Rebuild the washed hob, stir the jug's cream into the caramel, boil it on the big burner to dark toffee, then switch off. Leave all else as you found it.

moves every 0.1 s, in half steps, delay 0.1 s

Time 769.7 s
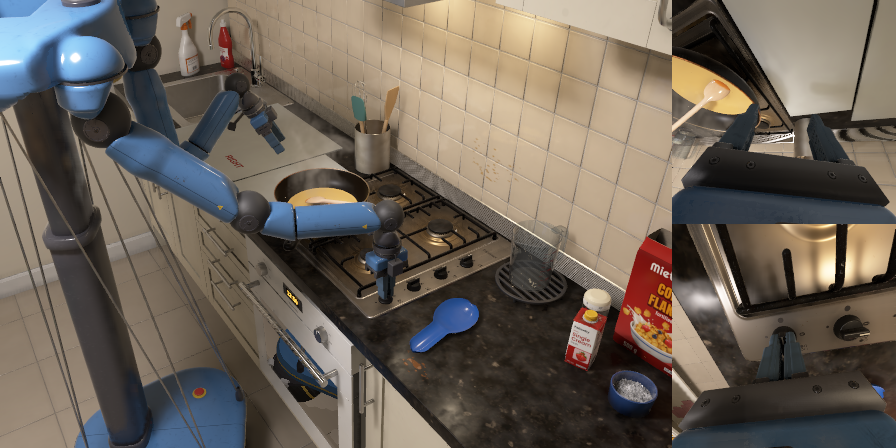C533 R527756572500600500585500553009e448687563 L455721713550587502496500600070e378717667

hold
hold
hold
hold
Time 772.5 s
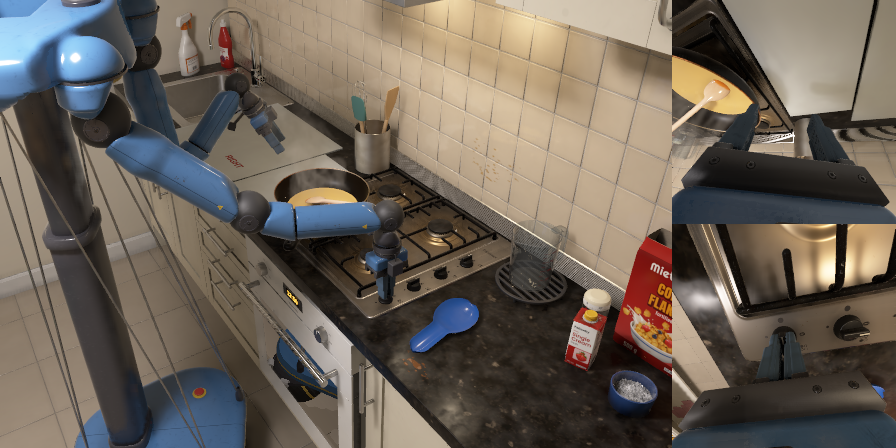C533 R527756572500600500585500553009e448687563 L455721713550587502496500600070e378717667

hold
hold
hold
hold
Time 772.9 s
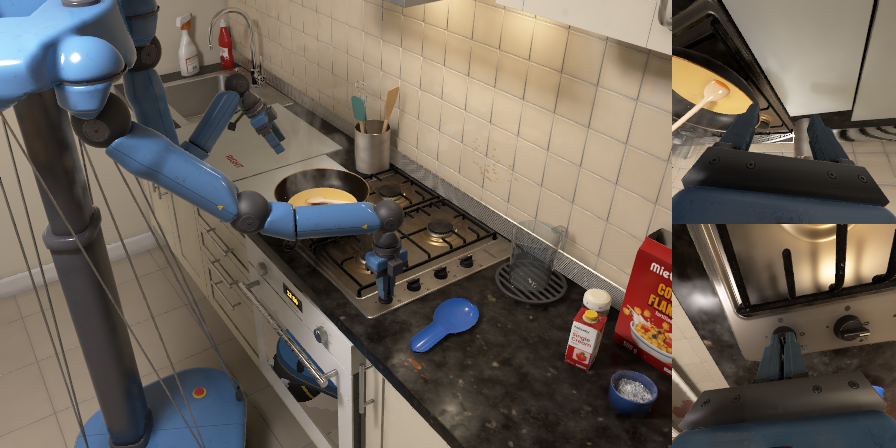C533 R527756572500600500585500553009e448687563 L455721713550587502496500600070e378717667

hold
hold
hold
hold
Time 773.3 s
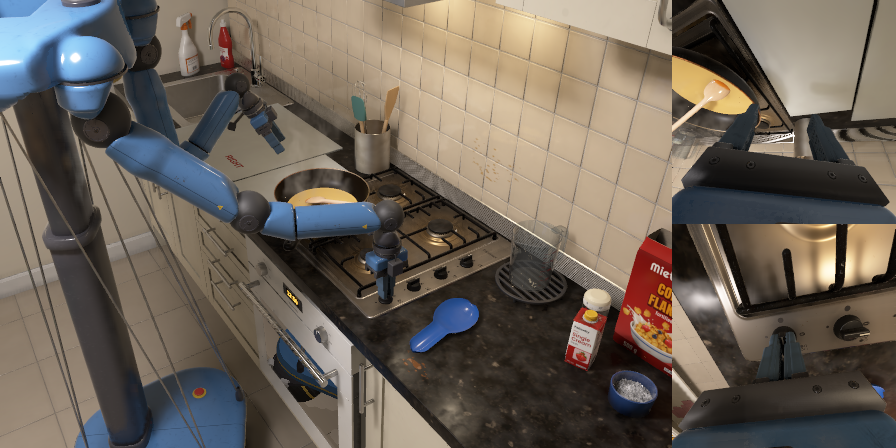C533 R527756572500600500585500553009e448687563 L455721713550587502496500600070e378717667

hold
hold
hold
hold
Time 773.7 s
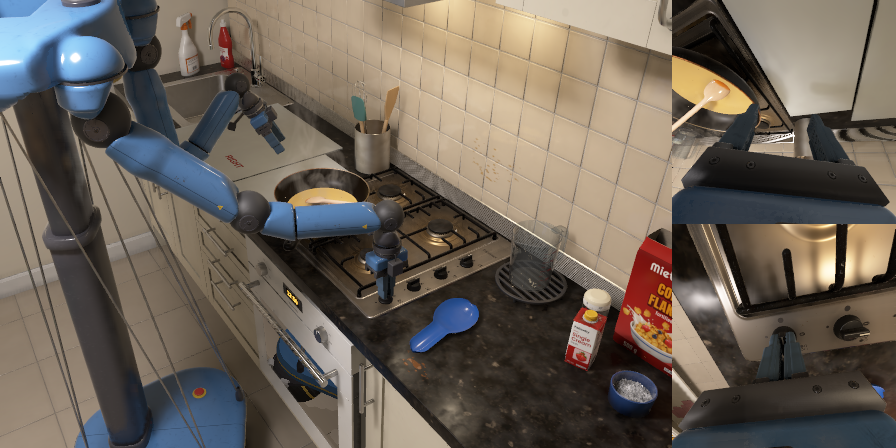C533 R527756572500600500585500553009e448687563 L455721713550587502496500600070e378717667

hold
hold
hold
hold
